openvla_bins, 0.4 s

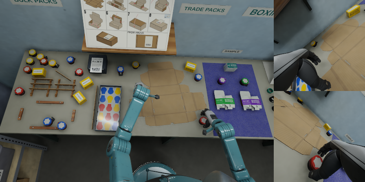R 417 182 1099, -5 40 91, 2 -92 40, 62, tips 15 8 125, 21 85 126, 4 85 125. L 18 26 1072, -3 53 85, 13 84 -53, 69, tips 15 -5 125, 21 -89 125, 4 -89 125. Base. Camera 1095, 5 -40 -92

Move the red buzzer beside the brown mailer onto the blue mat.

128 130 134 128 128 128 130 128 131 128 128 124 128 128 123 128 128 128 128 128 128 128 185 128 128 128 128 128 128 128 128 128 128 128 128
